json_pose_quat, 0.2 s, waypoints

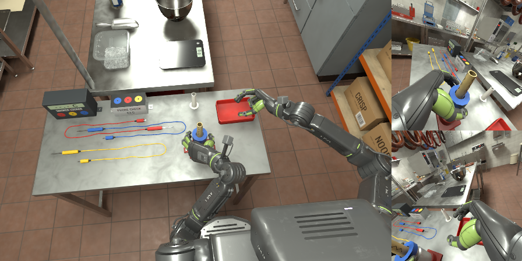R 544 -36 185, 1 83 -56, 100 -1 1, 45, tips 15 17 124, 24 77 126, 6 77 125, -10 40 66, -22 39 59. L 457 125 146, 81 -11 -58, -14 -99 0, 61, tips 15 -8 124, 23 -85 125, 6 -84 126, -10 -43 56, -22 -41 51. Base. Camera 66 168 995, 44 -3 -90, -10 -99 -1
{"right": {"position": [0.544, -0.036, 0.185], "rotation": [0.327, -0.627, -0.623, -0.336], "gripper": 0.045, "thumb": [0.015, 0.017, 0.124], "index": [0.024, 0.077, 0.126], "middle": [0.006, 0.077, 0.125], "ring": [-0.010, 0.040, 0.066], "little": [-0.022, 0.039, 0.059]}, "left": {"position": [0.457, 0.125, 0.146], "rotation": [0.031, 0.886, -0.063, 0.459], "gripper": 0.061, "thumb": [0.015, -0.008, 0.124], "index": [0.023, -0.085, 0.125], "middle": [0.006, -0.084, 0.126], "ring": [-0.010, -0.043, 0.056], "little": [-0.022, -0.041, 0.051]}, "base": [0.000, 0.000, 0.000]}

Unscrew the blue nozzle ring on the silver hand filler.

{"right": {"position": [0.544, -0.035, 0.185], "rotation": [0.326, -0.627, -0.623, -0.335], "little": [-0.021, 0.040, 0.059]}, "left": {"position": [0.458, 0.127, 0.144], "rotation": [0.088, 0.873, -0.174, 0.447], "gripper": 0.071, "thumb": [0.015, -0.004, 0.124], "index": [0.023, -0.088, 0.125], "middle": [0.006, -0.088, 0.126], "ring": [-0.010, -0.041, 0.063], "little": [-0.021, -0.039, 0.057]}}
